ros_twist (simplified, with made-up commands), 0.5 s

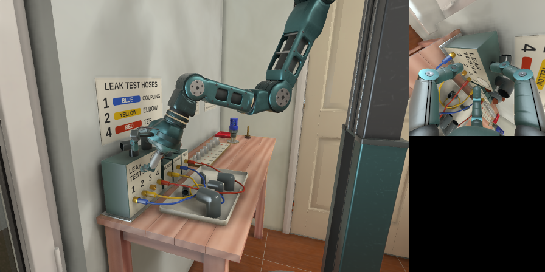R 503 287 992, 70 -24 -68, 30 -77 57, 59, tips 0 -38 153, 33 19 152, -33 19 152. Base. Camera 147 839 1211, 30 -92 -24, -95 -31 1

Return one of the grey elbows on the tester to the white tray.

twist: {linear: {x: 0.082, y: -0.142, z: 0.120}, angular: {x: 0.14, y: 0.53, z: -0.18}}
gripper: {position: 0.060}
thumb: {thumb_x: 0.000, thumb_y: 0.000, thumb_z: 0.000}
index: {index_x: 0.000, index_y: 0.000, index_z: 0.000}
middle: {middle_x: 0.000, middle_y: 0.000, middle_z: 0.000}
cmd_vel: {linear: {x: 0.000, y: 0.000}, angular: {z: 0.000}}
